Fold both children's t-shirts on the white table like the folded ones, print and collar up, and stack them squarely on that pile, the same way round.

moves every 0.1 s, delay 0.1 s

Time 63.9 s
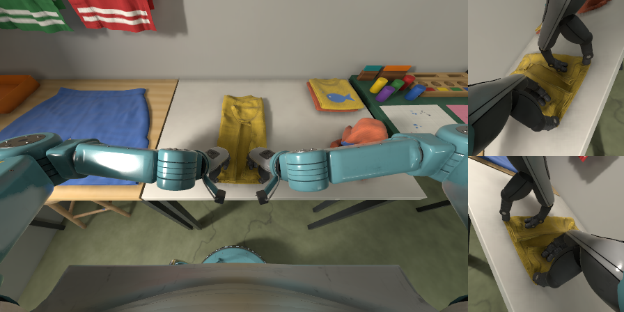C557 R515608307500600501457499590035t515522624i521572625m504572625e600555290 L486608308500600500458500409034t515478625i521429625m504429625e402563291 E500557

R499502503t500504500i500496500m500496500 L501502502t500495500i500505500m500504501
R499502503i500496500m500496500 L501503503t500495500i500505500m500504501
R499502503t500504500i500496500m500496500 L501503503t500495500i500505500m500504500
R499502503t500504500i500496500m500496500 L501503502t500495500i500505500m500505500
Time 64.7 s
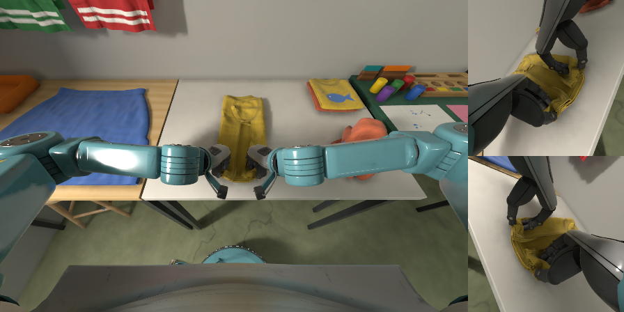C557 R514608310500600500457499590018t515529624i521562625m504562625e599555291 L487608310500600500458500409014t515469625i521439626m504439625e403562291 E500557

R499502504t501505500i500496501m500496501 L501502503t500493499i500506500m500505500
R499503504t501505500i500495500m500496500 L501503503t500492499i500506500m500505500
Rt500506500i501494500m500495500 Lt500497499i500507499m500506500
R500502501t500506500i501494500m500495500 L500503501i500507499m500506500
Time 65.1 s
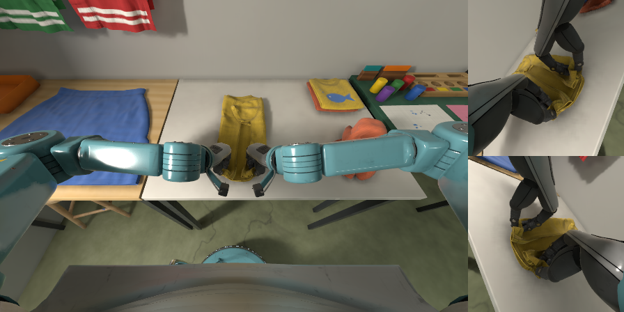C557 R514608311500600501457499590009t515533625i521557626m504557625e598555291 L488608311500600500458500409006t515465625i521445626m504444626e404562292 E500557

Rt500507499i500494499m500495500 Li500507498m500507499
Rt500502499i500492498m500494499 Lt500495499m500505499
Rm500493499 Lt501482495i499509496m501505497
Ri500497499m500493499 Lt503470489i498516493m501508495
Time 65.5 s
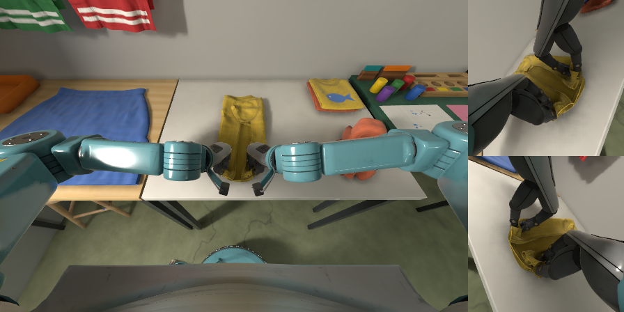C557 R513608311499600501457499590005t515534626i522553626m504554626e598555291 L488608311500600500458500409003t515468625i521449626m504449626e404562292 E500557

Rt501511497i499495498m501497498 L499502500t504461482i497522489m501512493
Rt502525492i498487495m501494496
Rt504536485i497479490m501491494 Li498524488
Rt505539482i496476488m501488493
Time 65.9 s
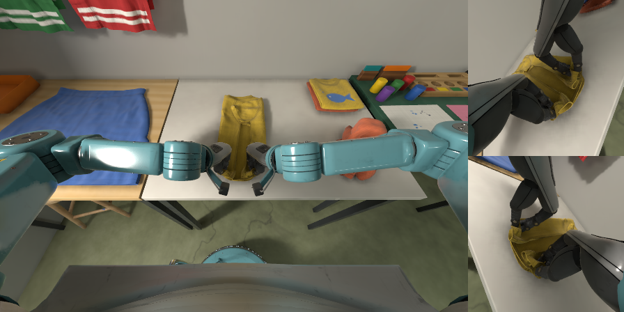C557 R513608311500600501457499590004t515533625i522551626m504552626e598555291 L488608311500600500458500409001t515465625i521449626m502449626e404562292 E500557

Ri496476488
Lt505462482
hold
hold
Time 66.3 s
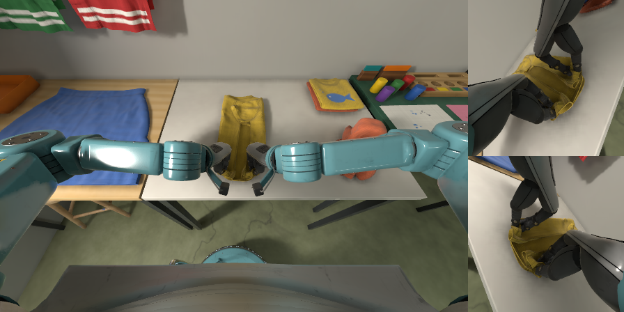C557 R513608311500600501457499590002t515534625i521550626m508551625e598555291 L488608311500600500458500409001t515465625i521449626m502450625e404562292 E500557

R501497504 L500497505
R501491509 L500491509i497525488
R501486513 L501486512
R501483514501501500500 L501483514501499500500m503512494
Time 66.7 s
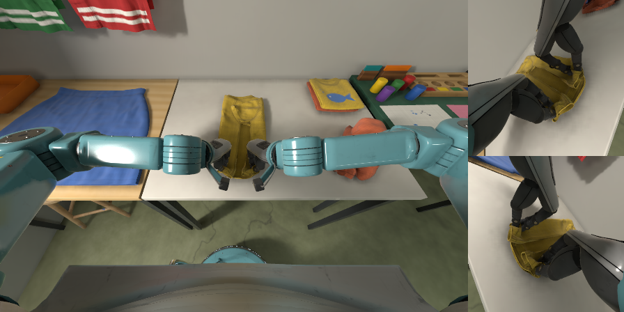C557 R514606313500600500457500590002t515534625i521550626m508551625e598554291 L488606313500600500458500409000t515464625i521449626m502450625e404561292 E500557

R502481515 L501481516
R502480517 L502480516
R501479518 L502479517501500499500
R502479519501501501500 L501479518501499499500
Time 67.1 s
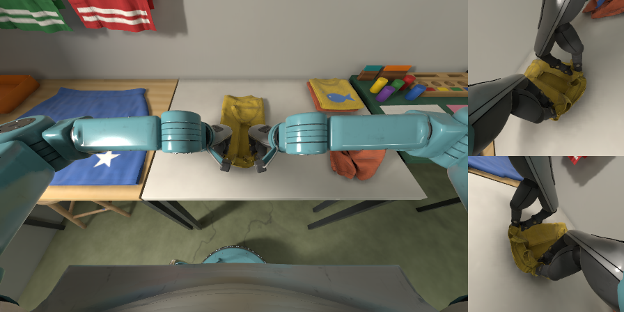C557 R514597320500600501458499591002t515534625i521550626m508551625e599549293 L489597320500600501459500409000t517465626i522450626m509450626e405556295 E500557

R502479520e501484503 L501479520
R502479520 L502479521e504484507
R502479522501501500500 L502479522501499500500e504484506
R502480522 L501480523e505486505
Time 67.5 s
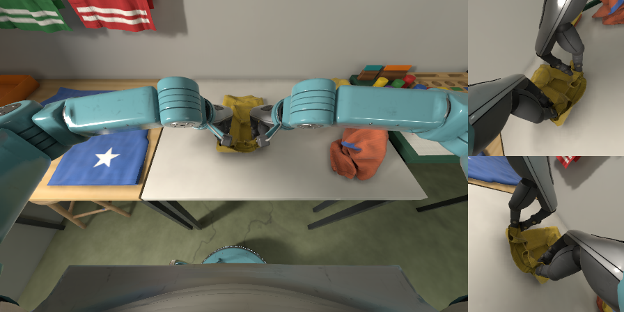C557 R515588329499600502459498591002t515534625i521550626m508551625e599542294 L489588329500600501460501408000t517465626i522450626m508450626e406551297 E500557

R502482523 L502482523501499499500
R502484524501501500500 L502484524
R502485525 L502486524501499500500
R502488523501501501500 L502488523
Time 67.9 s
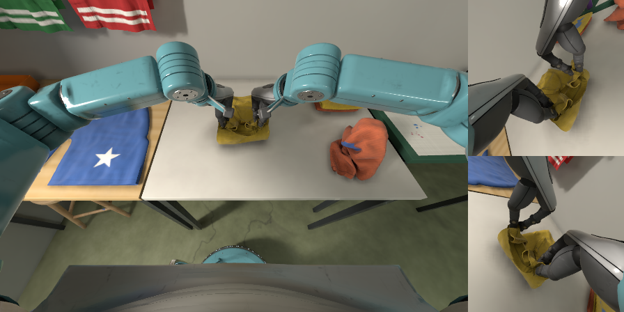C557 R516581339499600503460497592002t515534625i521550626m508551625e597538295 L490581339501600502461502408000t517465626i522450626m508450626e409546299 E500557

R502493514 L501493514
L500498505501500499500
R500500500
hold
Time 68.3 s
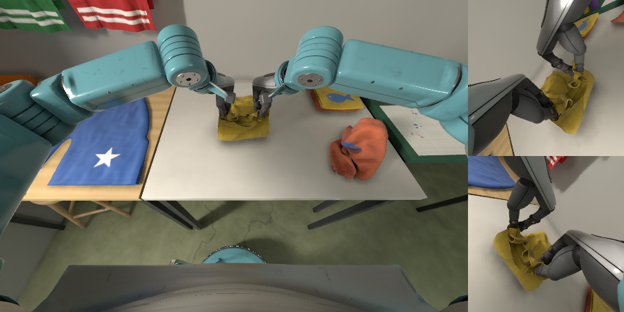C557 R516578344498600504461496592002t515534625i521550626m508551625e596537296 L491578344502600503461504408000t517465626i522450626m508450626e411544300 E500557

hold
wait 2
R502497511500499500500 L499497511
R505494522 L498494521501501501500
R505495527501499500500 L499496526501501500500
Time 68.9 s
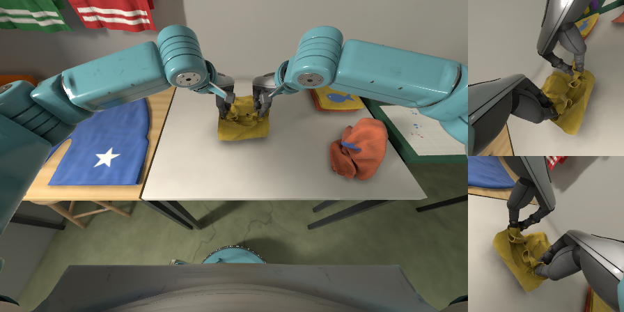C557 R517578346498600504460496592002t515534625i521550626m508551625e596537296 L490578346501600504461504408000t517465626i522450626m508450626e411544301 E500557

R503499526 L500500526
R503504525501500500500 L501503525501499500500
R503507525501501500500 L501506525e509499503
R503510525 L501510524e509500503
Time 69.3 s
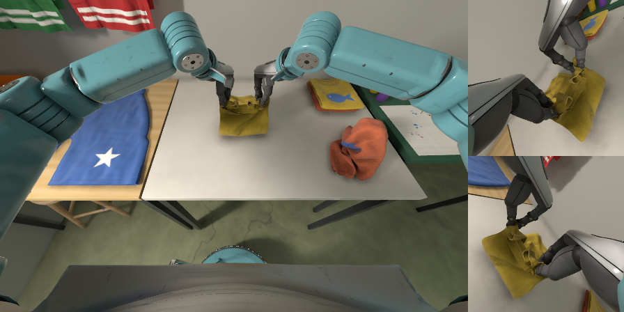C557 R518577357498600504460495591002t515534625i521550626m508551625e594537298 L490577357501600504461505408000t517465626i522450626m508450626e414543302 E500557

R503512524501501500500 L501512524501500499500e510503502
R503514523 L501514524502499499500
R503515522502500500500 L501515523
R503518522 L501518521
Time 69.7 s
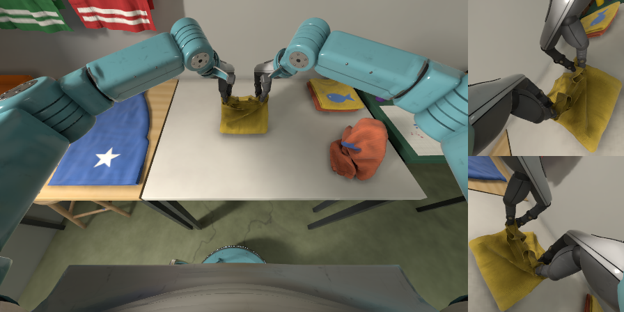C557 R519582368498600505461495592002t515534625i521550626m508551625e589539300 L491582368502600506462506408000t517465625i522449626m508450626e419544303 E500557

R503518521501501501500 L501519521
R503518520e489506504 L500518520501500499500
R503518519 L501518519
R502518518 L501518518501499500500
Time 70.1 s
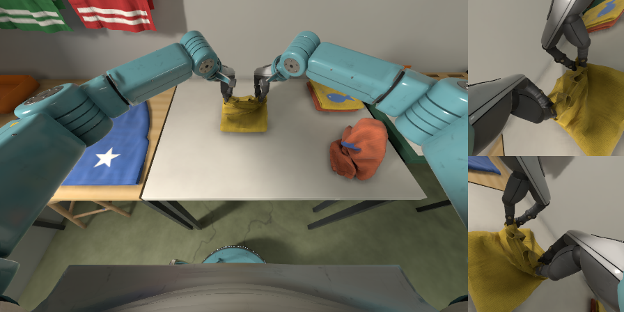C557 R520590377497600506461493592002t515534625i521550626m508551625e584543301 L491590377502600506462507408000t517465625i522449626m508450626e425547304 E500557

R502517516501500500500 L501517517
R502515515 L500516515501500500500
R502515514 L500515514
R502514513501501500500 L500514513501499500500
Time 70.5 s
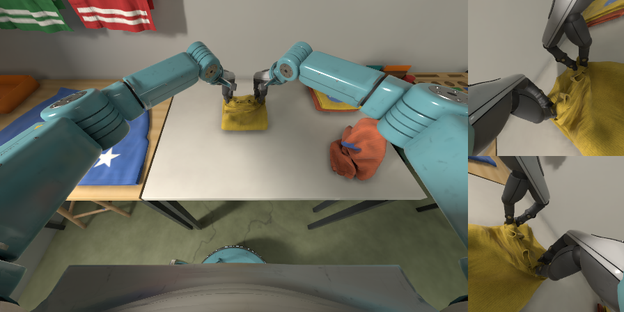C557 R521597384497600507461493592002t515534625i521550626m508551625e579546303 L491597384502600507463507407000t517465625i522449626m508450626e432550304 E500557

R502512511 L500512511
R501507507 L500507506501500500500
hold
hold
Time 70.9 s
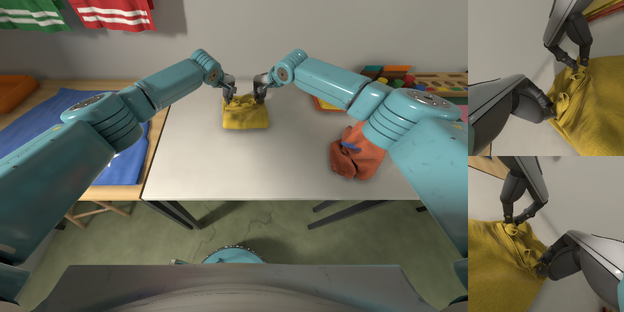C557 R522602389497600507462492592002t515534625i521550626m508551625e574548303 L492602388503600508463508407000t517465625i522449626m508450626e438551304 E500557

hold
hold
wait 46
Rt503530487i498484492m497493495 L500500501t502470487i498517492m496508495
Rt501510496i499502499m496506499 Lt500491496i499497500m496492499
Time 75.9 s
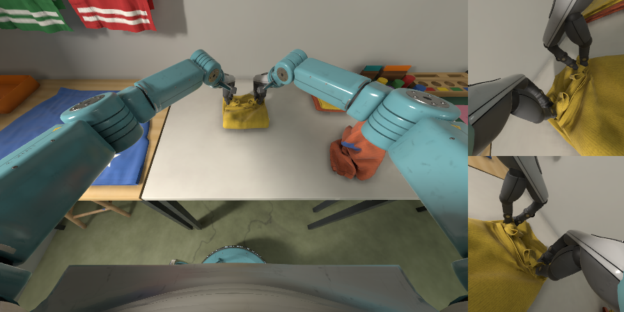C557 R522602389497600508462492592002t515534625i521550626m508551625e574548303 L491602388503600508463508407000t517465625i522449626m508450626e438551304 E500557

Rt500491499i500516500m498515500 Lt499511499i500484500m498484499
Rt500486500i500520500m498519500 Lt499516500i501481500m499481500
Rt500483500i500520499m498517500 Lt499519500i501478499m500484500
Rt500491500i500510499m499508500 Lt500509500i500490499m499491500
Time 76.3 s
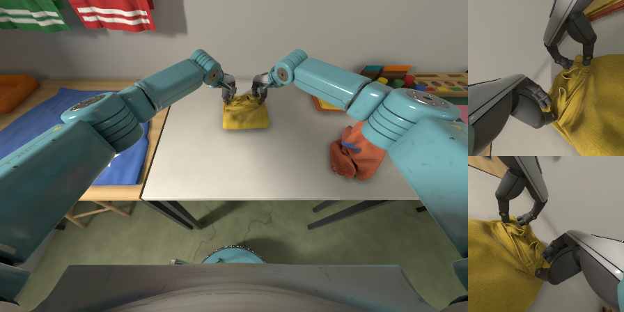C557 R522602389497600508462492592026t515526624i521567626m505568625e574548303 L491602389503600508463508407026t515474625i521433626m504433625e438551304 E500557

Rt500498500i500502500 Lt500502500i500498499m500497500
Rm500499500
R499499500 L500499500
R498499501i500499500 L499499501
R497498501 L499498501
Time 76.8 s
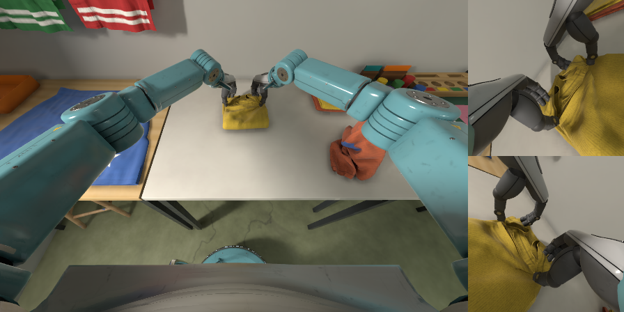C557 R522602389497600508462492592036t515521624i521572626m504572625e574548303 L491602388503600508463508407036t515479625i521428625m504428625e438551304 E500557

R497497501 L499497501
R499495501 L499495501
R500494500 L499494500
R500493499 L500492499
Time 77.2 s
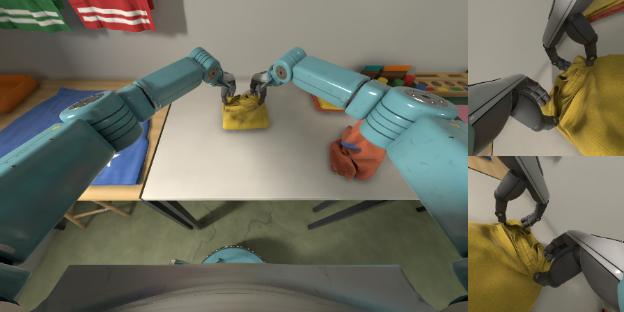C557 R521601389497600508462492592035t515522625i521572626m504572625e573548304 L491601389503600508463509407036t515479625i521428625m504428625e438550304 E500557

R500491498 L500491498
R500490497 L501491496
R500491494 L500491494
R500492491 L500492492
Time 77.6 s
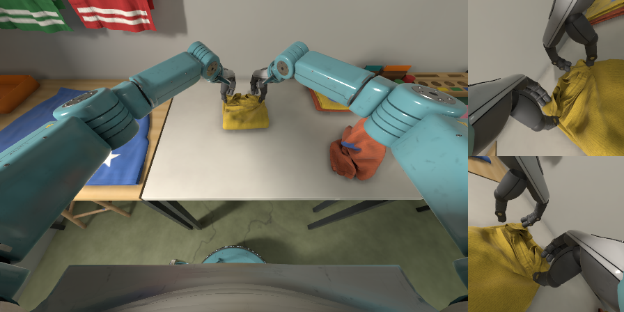C557 R521597388497600508462492592035t515522625i521572626m504572625e574546304 L491597388503600508463509407036t515479625i521428625m504428625e436549304 E500557

R501494490 L500493490
R500496493 L500496492e491497500
R500499497 Le495497500
hold
